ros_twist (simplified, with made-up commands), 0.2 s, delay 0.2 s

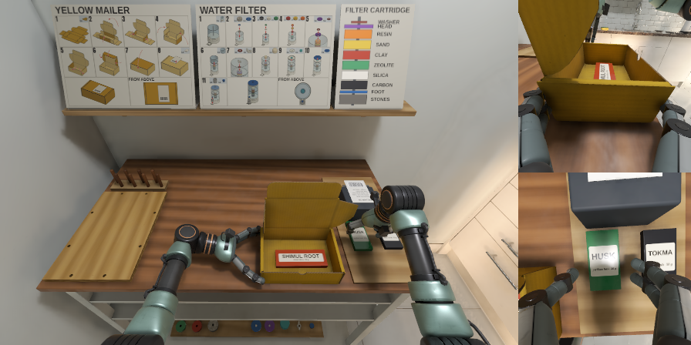R 572 -342 924, 27 0 -96, -1 -100 0, 74, tips 0 -46 146, 12 45 147, -12 45 146. L 509 -10 900, -3 -96 -28, -100 3 0, 126, tips 0 84 140, 12 -81 142, -12 -79 143. Base. Head 0 41. Camera 138 -1 1563, 75 0 -66, 0 -100 0

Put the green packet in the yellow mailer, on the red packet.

right_twist: {linear: {x: 0.000, y: 0.001, z: -0.035}, angular: {x: 0.00, y: 0.00, z: 0.00}}
right_gripper: {position: 0.074}
right_thumb: {thumb_x: 0.000, thumb_y: 0.000, thumb_z: 0.000}
right_index: {index_x: 0.000, index_y: 0.000, index_z: 0.000}
right_middle: {middle_x: 0.000, middle_y: 0.000, middle_z: 0.000}
left_twist: {linear: {x: 0.000, y: 0.000, z: 0.000}, angular: {x: 0.00, y: 0.00, z: 0.00}}
left_gripper: {position: 0.126}
left_thumb: {thumb_x: 0.000, thumb_y: 0.000, thumb_z: 0.000}
left_index: {index_x: 0.000, index_y: 0.000, index_z: 0.000}
left_middle: {middle_x: 0.000, middle_y: 0.000, middle_z: 0.000}
cmd_vel: {linear: {x: 0.000, y: 0.000}, angular: {z: 0.00}}
head: {pan: 0.00, tilt: 0.00}
